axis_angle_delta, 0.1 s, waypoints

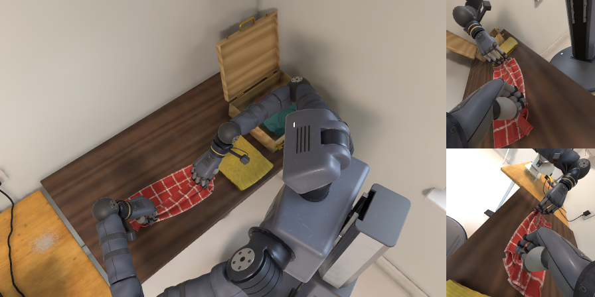R 396 -69 46, 0 -1 -100, 27 96 0, 0, tips 15 56 115, 23 60 124, 3 51 120, -13 63 122, -29 67 110. L 480 169 45, 0 1 -100, 33 94 1, 0, tips 20 -54 120, 22 -61 126, 7 -46 124, -12 -49 122, -28 -52 109. Base. Camera 14 508 1266, 28 -49 -82, -84 -54 4

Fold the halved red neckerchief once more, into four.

right position: 0.1 0.0 0.0; rotation: -0.10 -0.28 -0.95 0.5; gripper: 3.5; thumb: -0.1 -3.4 0.8; index: 0.0 1.2 0.2; middle: 0.0 2.1 0.4; ring: 0.0 0.8 -0.1; little: 0.1 0.6 0.0
left position: 0.0 0.0 -0.1; rotation: 0.93 0.36 -0.09 0.3; thumb: 0.0 -2.5 -1.7; index: -0.2 2.1 -0.9; middle: -0.1 0.7 -0.4; ring: 0.0 0.0 0.0; little: 0.1 0.0 0.0
